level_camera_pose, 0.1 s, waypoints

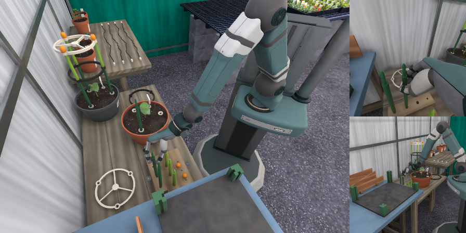R -75 604 318, -17 77 -62, -97 0 26, 13, tips 15 33 125, 24 60 126, 7 62 125. Base. Camera 813, 1 74 67, 100 -1 0
R481651330483577438403500526013t500500500i500500500m500500500 B500500500

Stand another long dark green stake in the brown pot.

R481651330483577438404500526000t500506498i499495499m500496499
